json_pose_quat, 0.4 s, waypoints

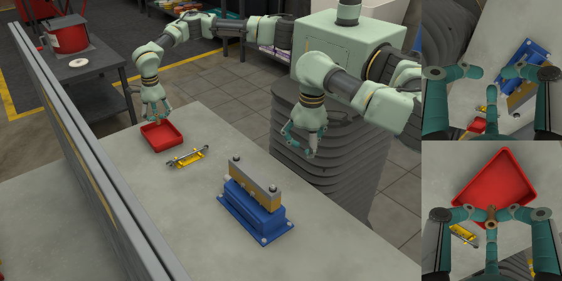R 520 -396 97, 1 0 -100, -96 -26 -1, 13, tips 0 -16 132, 13 7 131, -12 7 132. L 318 147 189, 0 0 -100, 51 86 0, 29, tips 0 23 132, 19 -11 133, -19 -11 132. Base. Camera 893 621 777, -40 -69 -60, -83 55 -7
{"right": {"position": [0.520, -0.396, 0.097], "rotation": [0.002, -0.795, 0.607, -0.002], "gripper": 0.013, "thumb": [0.000, -0.016, 0.132], "index": [0.013, 0.007, 0.131], "middle": [-0.012, 0.007, 0.132]}, "left": {"position": [0.318, 0.147, 0.189], "rotation": [0.001, -0.263, -0.965, 0.002], "gripper": 0.029, "thumb": [0.000, 0.023, 0.132], "index": [0.019, -0.011, 0.133], "middle": [-0.019, -0.011, 0.132]}, "base": [0.000, 0.000, 0.000]}

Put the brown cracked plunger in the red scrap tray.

{"right": {"position": [0.518, -0.397, 0.042], "rotation": [0.001, -0.798, 0.603, -0.002], "gripper": 0.000, "thumb": [0.000, -0.012, 0.130], "index": [0.009, 0.004, 0.128], "middle": [-0.007, 0.005, 0.129]}, "left": {"rotation": [0.002, -0.262, -0.965, -0.001], "index": [0.020, -0.012, 0.133], "middle": [-0.020, -0.011, 0.133]}}
